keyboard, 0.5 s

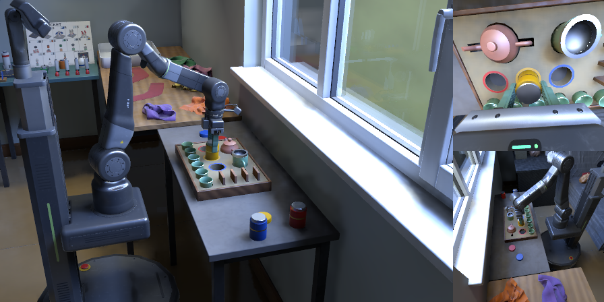R -53 763 1698, -6 100 -3, 27 -1 -96, 50. Base. Camera 1584, 0 42 91, 100 0 0

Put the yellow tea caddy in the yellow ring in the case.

> a3 f20 s1 i1 l3 x11
